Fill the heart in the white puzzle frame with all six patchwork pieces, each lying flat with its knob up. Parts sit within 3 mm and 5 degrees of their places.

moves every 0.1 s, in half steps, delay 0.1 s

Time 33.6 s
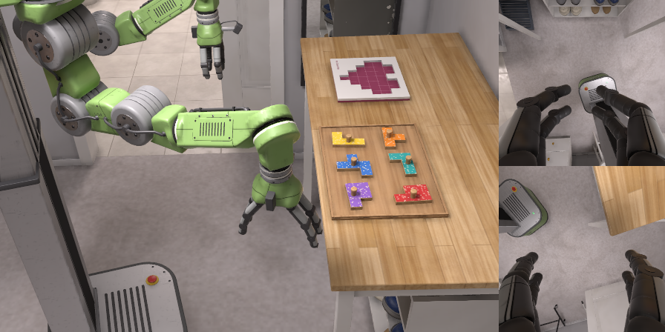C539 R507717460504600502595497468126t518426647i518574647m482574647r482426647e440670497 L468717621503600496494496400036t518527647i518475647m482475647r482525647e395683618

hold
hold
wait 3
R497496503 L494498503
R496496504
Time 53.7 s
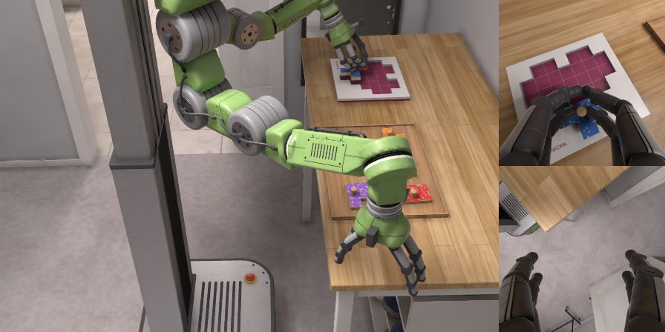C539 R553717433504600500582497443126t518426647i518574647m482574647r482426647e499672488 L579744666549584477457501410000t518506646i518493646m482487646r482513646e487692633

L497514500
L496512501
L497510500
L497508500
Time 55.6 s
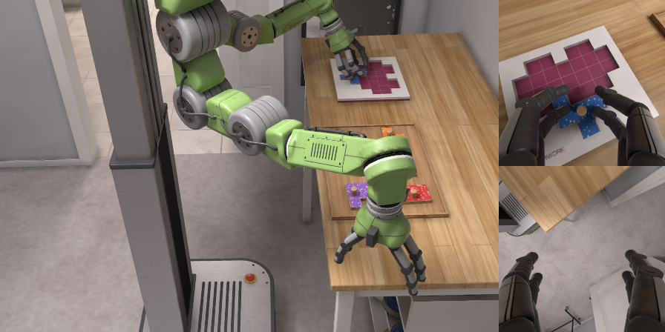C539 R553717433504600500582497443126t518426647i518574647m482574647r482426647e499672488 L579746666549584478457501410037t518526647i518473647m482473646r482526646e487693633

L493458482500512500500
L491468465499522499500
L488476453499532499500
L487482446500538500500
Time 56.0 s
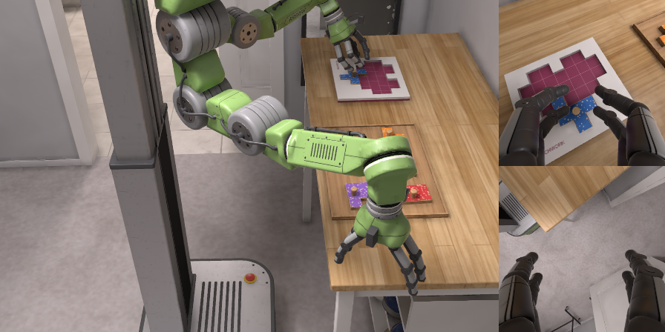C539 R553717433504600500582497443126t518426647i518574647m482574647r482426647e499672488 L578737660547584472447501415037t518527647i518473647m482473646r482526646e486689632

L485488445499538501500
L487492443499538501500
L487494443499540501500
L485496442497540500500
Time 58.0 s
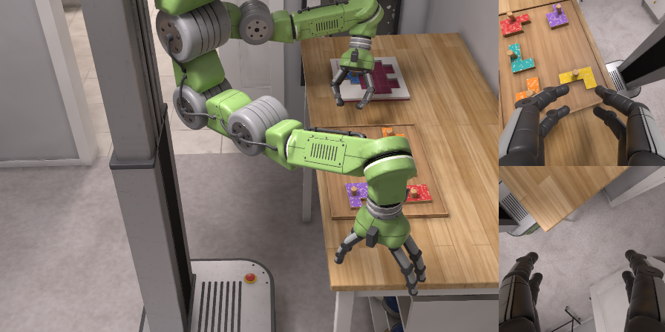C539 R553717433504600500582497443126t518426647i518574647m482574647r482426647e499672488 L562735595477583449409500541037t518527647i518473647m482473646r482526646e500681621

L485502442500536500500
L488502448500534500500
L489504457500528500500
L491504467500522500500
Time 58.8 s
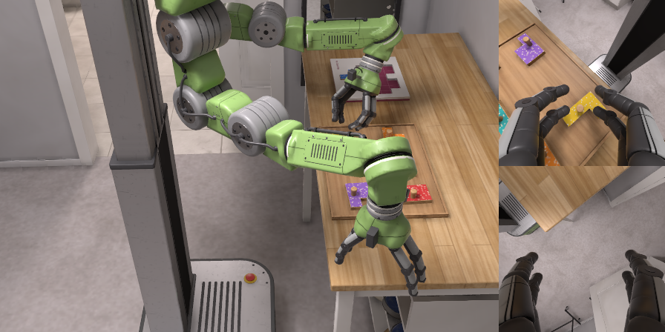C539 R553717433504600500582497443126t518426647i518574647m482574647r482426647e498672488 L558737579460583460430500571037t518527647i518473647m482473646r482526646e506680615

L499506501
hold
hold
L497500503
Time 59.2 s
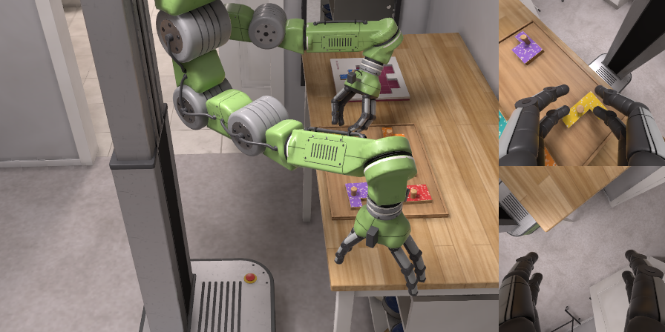C539 R553717433504600500582497443126t518426647i518574647m482574647r482426647e498672488 L558739579460583461430500571037t518527647i518473647m482473646r482526646e506681614

hold
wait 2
L499514499t500495500i500505500m500504500r500496500
L500530497
L500534497t500495500i500505500m500504500
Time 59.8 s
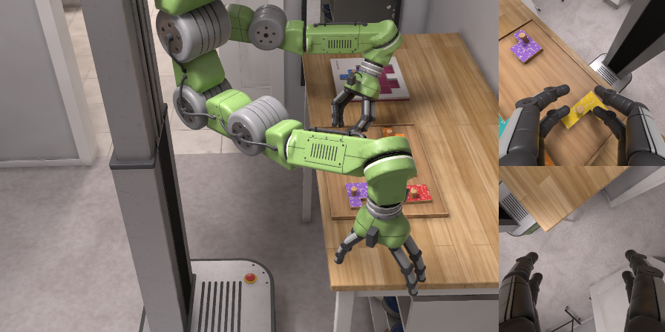C539 R553717433504600500582497443126t518426647i518574647m482574647r482426647e498672488 L558741579460583461430500571033t518524647i518475647m482475646r482525646e506682614

L497532500t500495500i500505500m500504501r500496501
L499524501t500495500i500505500m500504501r500496501
L499514501t500495500i500505500m500505500r500496500
L497506503t500495500i500505500m500506500r500494500
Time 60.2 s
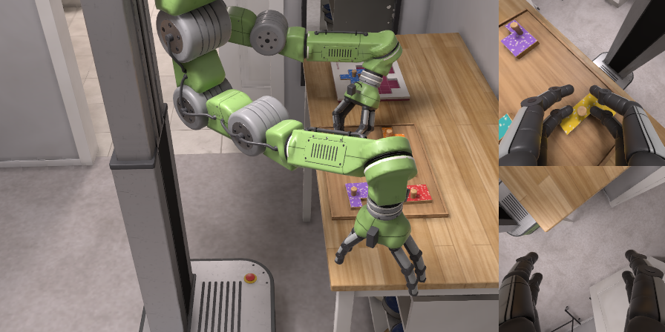C539 R553717433504600500582497443126t518426647i518574647m482574647r482426647e498672488 L558747578460583461430500571021t518518647i518481647m482479647r482521647e507686614

Lt500495500i500505500m500506500r500494500e503510500
Lt500495500i500505500m500505500r500495500
Lt500495500i500505500m500506500r500494500
Lt500495500i500505500m500506500r500494500
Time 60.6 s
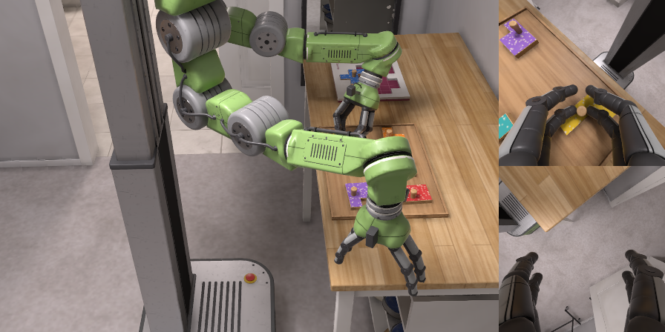C539 R553717433504600500582497443126t518426647i518574647m482574647r482426647e498672488 L558748578461583461430500571008t518511647i518487647m482486647r482514647e507687614

Lt500495500i500505500m500506500r500497500
Lt500495500i500505500m500501499r500500499
Lt500496500i500505500
Lt500498498i500504498m500508497r500493497
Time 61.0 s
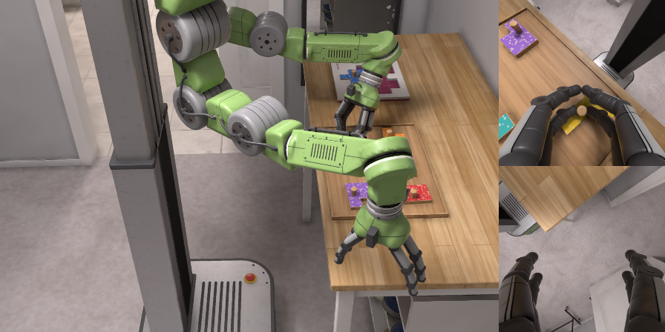C539 R553717433504600500582497443126t518426647i518574647m482574647r482426647e499672488 L558748578461583461430500571000t518506647i518492647m482487647r482514647e507687614

Lt500490494i500516492m500520492r500480492
L497498503t500495497i500507496m500512496r500488496
L497492503t500498499i500503498m500508498r500492498
L499482501i500502499m500507498r500493498
L499468501
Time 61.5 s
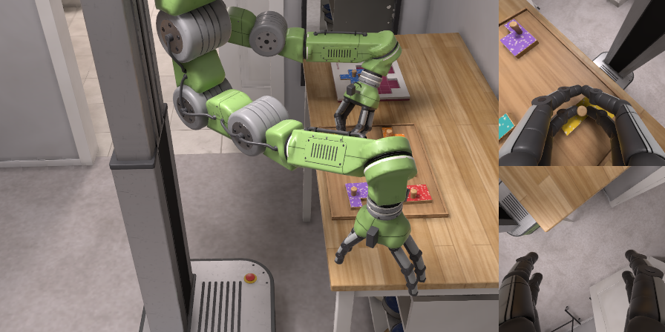C539 R553717433504600500582497443126t518426647i518574647m482574647r482426647e498672488 L558747578461583461430500571000t518505646i518493646m482488647r482513647e507687614

L499458501
L499460501t500498499
L499466501
Re501498499 L499480501e504494499
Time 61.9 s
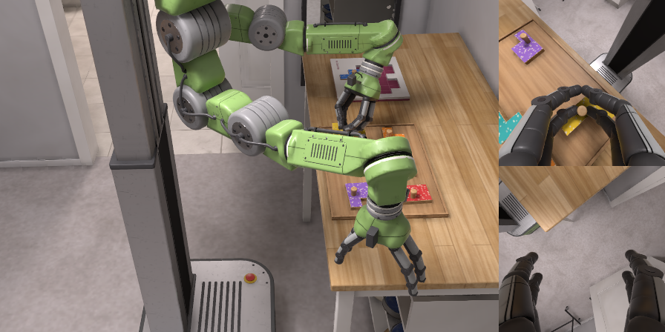C539 R553717433504600500582497443126t518426647i518574647m482574647r482426647e498672488 L558738578461583461429500571000t518506646i518493646m482488647r482513647e506681614

hold
L497498503
L497498503
hold
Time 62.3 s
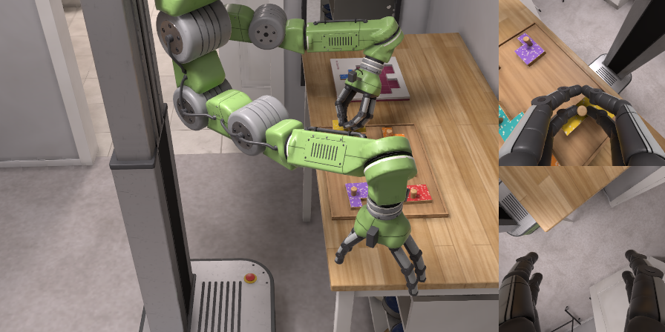C539 R553717433504600500582497443126t518426647i518574647m482574647r482426647e498672488 L558737578461583461430500571000t518506646i518493646m482488647r482513647e506681614

L500498503
L504492510500492500500
L512486519500482500500
L521484527500472500500
L526486536500466500500i500504498
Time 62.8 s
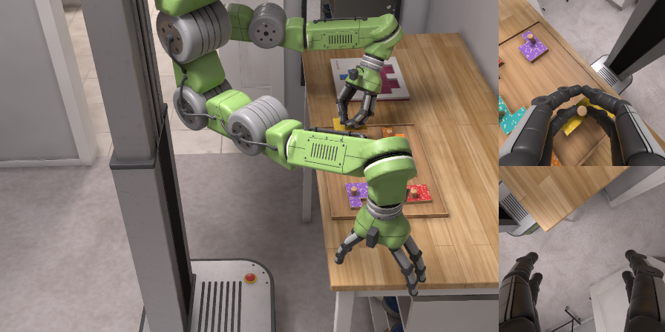C539 R553717433504600500582497443126t518426647i518574647m482574647r482426647e498672488 L560736580463583458425500566000t518506646i518493646m482488647r482513647e506681615

L528490540500464500500
L528492537500462500500
L529492536499462499500
L526494536499462499500
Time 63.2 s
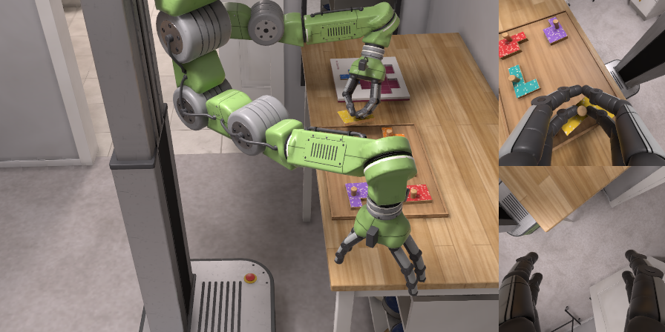C539 R553717433504600500582497443126t518426647i518574647m482574647r482426647e498672488 L568734588477583449409500541000t518506646i518493646m482488647r482513647e504681620

L526494536500462500500i500503499
L526496536500464500500
L526496536500462500500
L524496536501462499500
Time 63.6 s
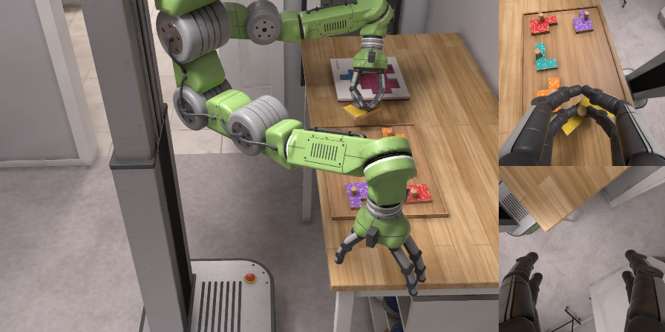C539 R553717433504600500582497443126t518426647i518574647m482574647r482426647e498672488 L575733595492583444401500514000t518506646i518493646m482488647r482513647e502682623

L524496536501462499500
L524498536499462499500
L524496536499462499500
L521498536501464499500
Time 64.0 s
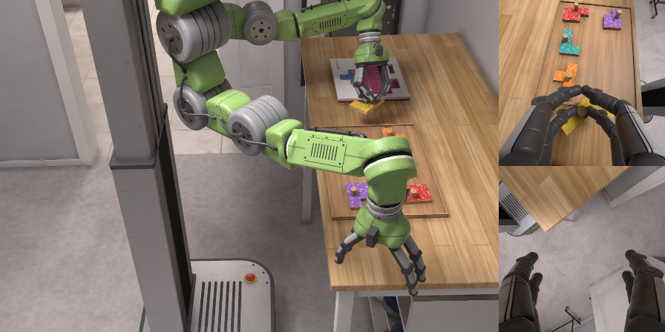C539 R553717433504600500582497443126t518426647i518574647m482574647r482426647e498672488 L580732602507583444401500488000t518506646i518493646m482488647r482513647e500684625

L519498534501464499500
L519498534500462500500
L519498534500462500500
L517498534501462499500
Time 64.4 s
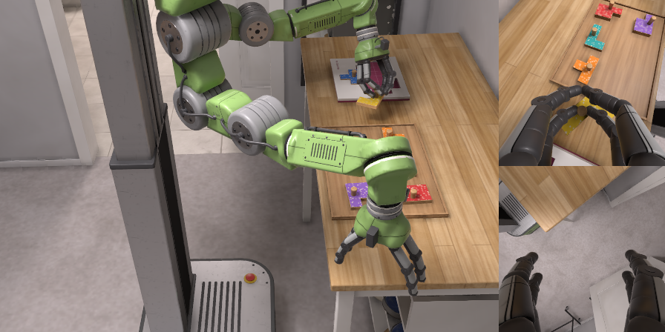C539 R553717433504600500582497443126t518426647i518574647m482574647r482426647e498672488 L586732610523583449409500458000t518506646i518493646m482488647r482513647e496685626

L517498534500462497500
L515498533499462499500
L515500533500462500500
L514500534501464499500
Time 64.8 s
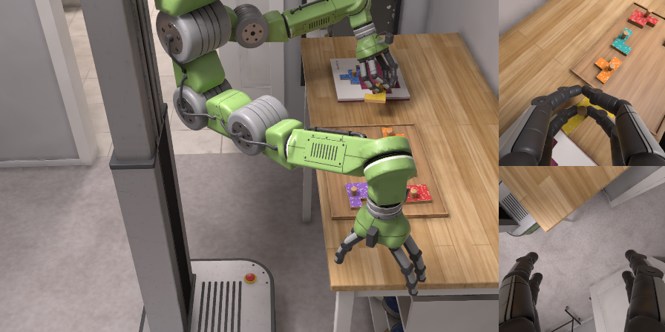C539 R553717433504600500582497443126t518426647i518574647m482574647r482426647e499672488 L591732617537582457425500434000t518506646i518493646m482488647r482513647e492686625

L514500534501464499500
L512498533500462500500
L509498533500462500500
L509498533501462499500
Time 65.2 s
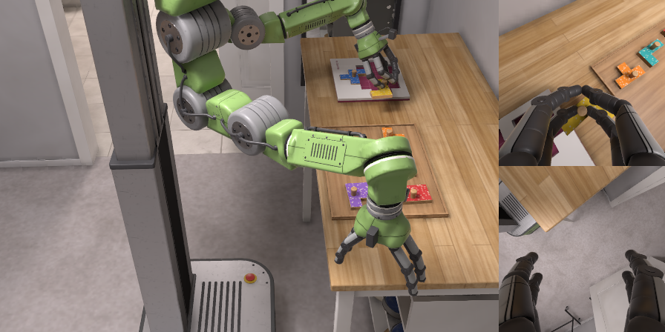C539 R553717433504600500582497443126t518426647i518574647m482574647r482426647e499672488 L594732624546583468443500418000t518506646i518493646m482488647r482513647e490687625

L509498533501462499500
L507500533501462499500
L507500533501462499500
L507500533500462500500
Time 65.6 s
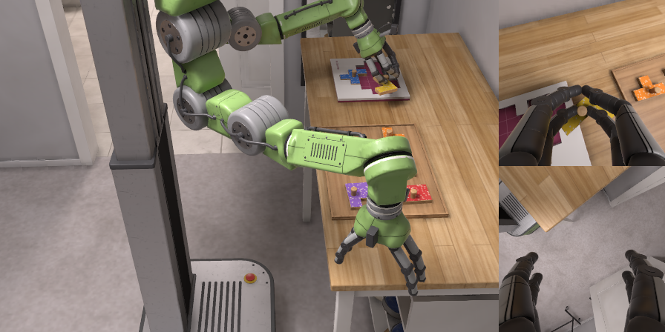C539 R553717433504600500582497443126t518426647i518574647m482574647r482426647e499672488 L597732631554582482468500405000t518506646i518493646m482488647r482513647e488687624

L505500531500462500500
L505500531501464499500
L504500533501464499500
L504502533500462500500
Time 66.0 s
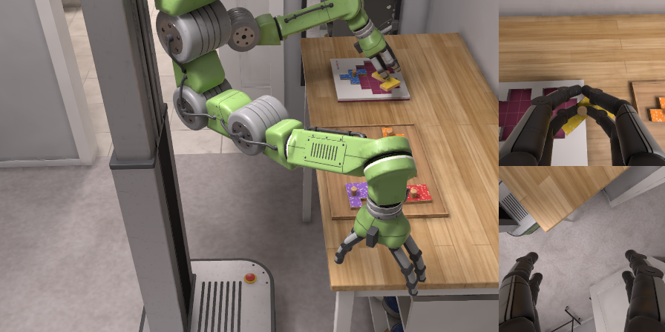C539 R553717433504600500582497443126t518426647i518574647m482574647r482426647e499672488 L599732639557582500499501400000t518506646i518493646m482488647r482513647e488687623

L502502534500462500500
L502500534501462499500
L502500531501462499500
L501502533500462500500
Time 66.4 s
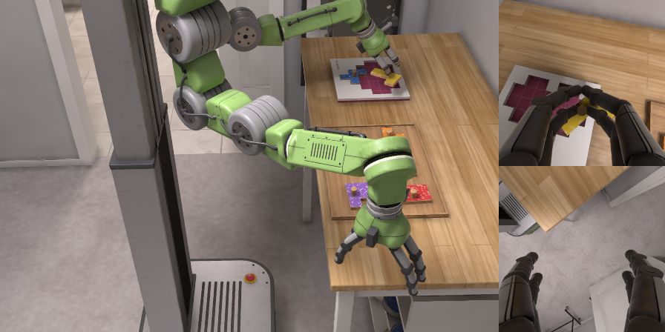C539 R553717433504600500582497443126t518426647i518574647m482574647r482426647e499672488 L600733647555582516528500404000t518506646i518493646m482488647r482513647e490687623

L501502533500462500500
L501504533500464500500
L501504533501464499500
L501504533501464499500
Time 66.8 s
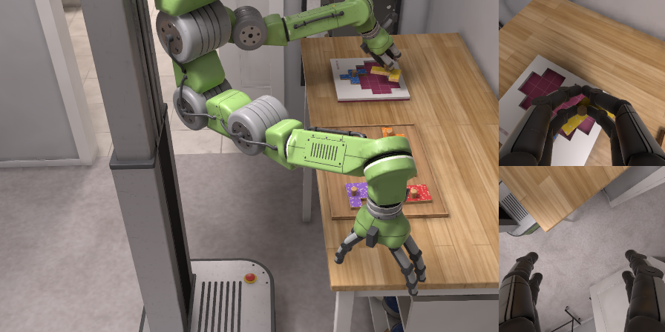C539 R553717433504600500582497443126t518426647i518574647m482574647r482426647e498672488 L600734654548582530553500415000t518506646i518493646m482488647r482513647e495686623

L500504528500468500500
L498504521500474500500
L498504516501482501500
L497508511501488501500
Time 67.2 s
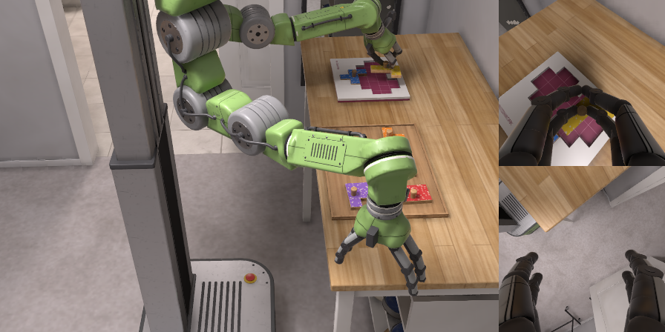C539 R553717433504600500582497443126t518426647i518574647m482574647r482426647e498672488 L601735659541582540569500428000t518506646i518493646m482488647r482513647e498686624

L498510507
L497512503
L499508501
hold
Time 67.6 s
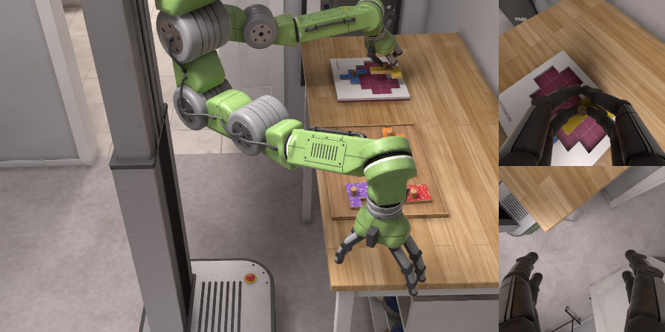C539 R553717433504600500582497443126t518426647i518574647m482574647r482426647e498672488 L601737661538582542573501432000t518506646i518493646m482488647r482513647e500686624

L499500501
hold
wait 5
L497512503499498499500
L497524506
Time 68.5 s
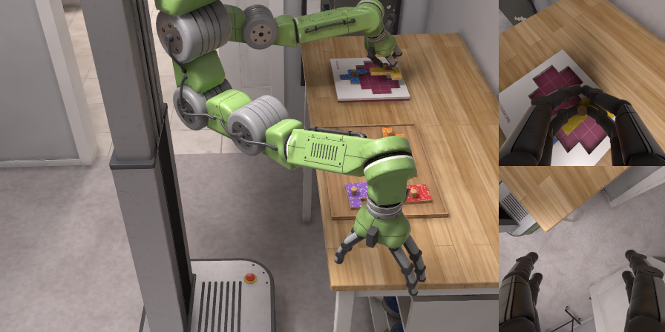C539 R553717433504600500582497443126t518426647i518574647m482574647r482426647e498672488 L601738661538582542573501432000t518506646i518493646m482488647r482513647e500686624

L497528506
L497526503
L497520503
L497514503
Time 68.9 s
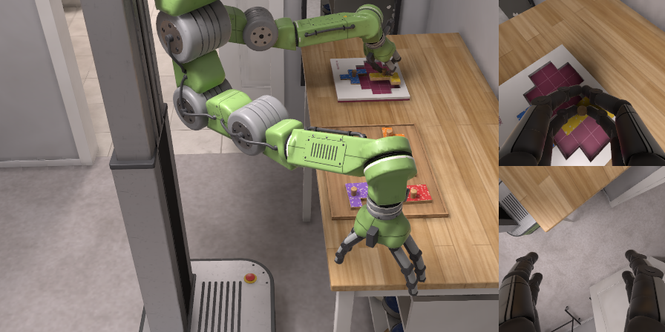C539 R553717433504600500582497443126t518426647i518574647m482574647r482426647e498672488 L601744662538582542574500433000t518506646i518493646m482488647r482513647e500688624

L497512500
L497510500
L499508501
L500508503
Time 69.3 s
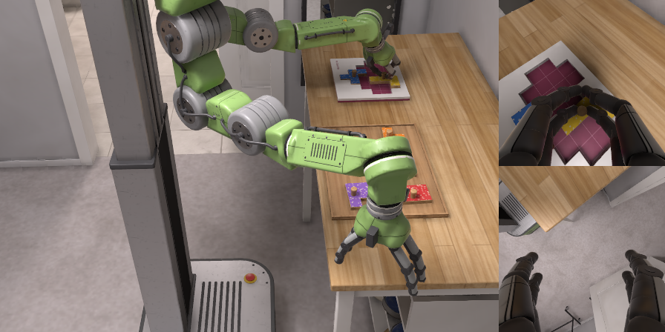C539 R553717433504600500582497443126t518426647i518574647m482574647r482426647e498672488 L601746662538582542574500432000t518506646i518493646m482488647r482513647e500689624

L500504503499500499500
L499500501
hold
hold
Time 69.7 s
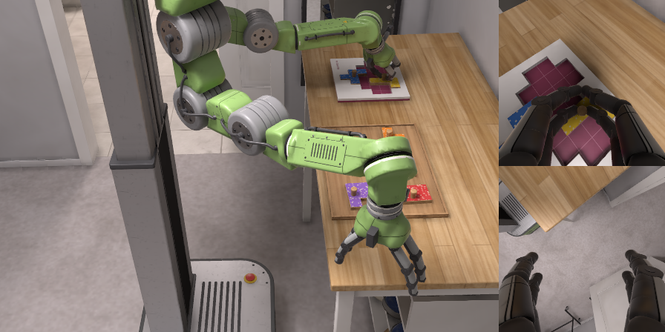C539 R553717433504600500582497443126t518426647i518574647m482574647r482426647e498672488 L601747662539582542574500432000t518506646i518493646m482488647r482513647e500689624

hold
Lt500503500i500498499m500502498r500497498
Lt500513501i500488501m500493499r500506499
Lt500519501i500482501m500486500r500512500
Lt500517500i500483501m500486500r500513500
hold
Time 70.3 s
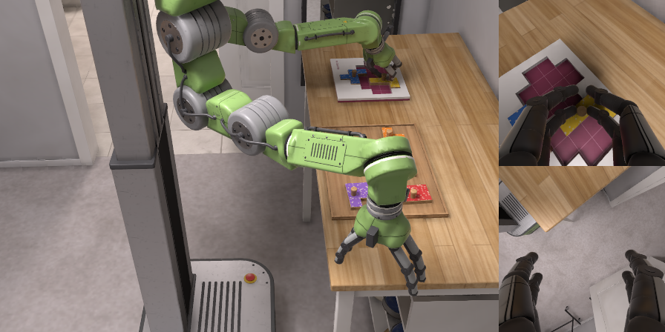C539 R553717433504600500582497443126t518426647i518574647m482574647r482426647e498672488 L601747662539582542574500432017t518517647i518484646m482483646r482518646e500689624

Lr500504500
Lt500501500m500499500
L499496501
L499474501
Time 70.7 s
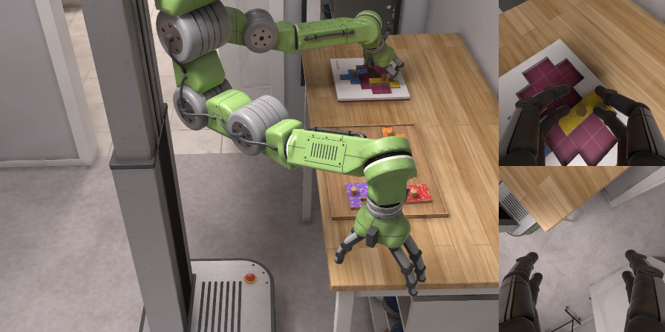C539 R553717433504600500582497443126t518426647i518574647m482574647r482426647e498672488 L601747662539582542574500432037t518526646i518474647m482473647r482526647e500689624

L499452499500502500500
L497454486500508500500
L498466469500518500500
L498474452500526500500
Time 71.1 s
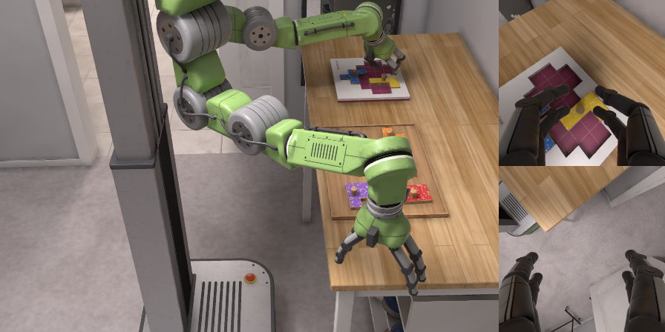C539 R553717433504600500582497443126t518426647i518574647m482574647r482426647e498672488 L601740660540582541572500430037t518526646i518473647m482474647r482526647e499687624

L499478439500532500500
L498486435500536500500
L498490435500536500500
L499494434500536500500
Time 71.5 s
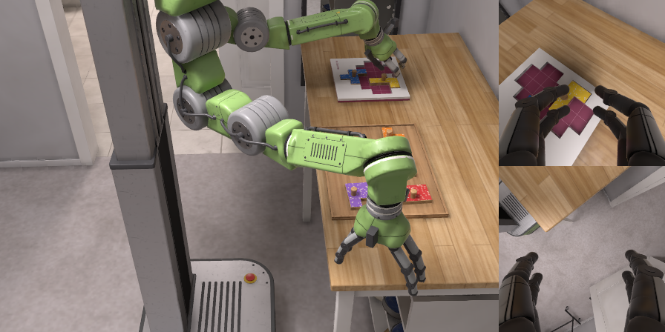C539 R553717433504600500582497443126t518426647i518574647m482574647r482426647e499672488 L601735645549582530551500414037t518526646i518473647m482474647r482526647e493687621

L499494434499536499500
L498498435499536499500
L498498435500538500500
L498498435500538500500
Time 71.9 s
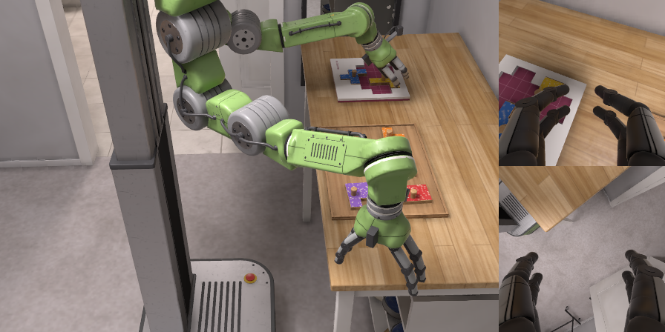C539 R553717433504600500582497443126t518426647i518574647m482574647r482426647e499672488 L601734630556582516526501404037t518526646i518473647m482474647r482526647e489687620

L498498435499536499500
L498500435497536500500
L497498436499536501500
L497498436500536500500
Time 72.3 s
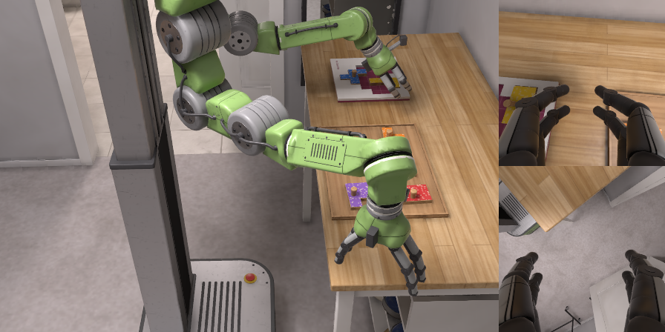C539 R553717433504600500582497443126t518426647i518574647m482574647r482426647e499672488 L601734615558582500499501400037t518526646i518473647m482474647r482526647e488688619

L495500435499538499500
L495500435497538500500
L495498435497536500500
L495498435499536499500
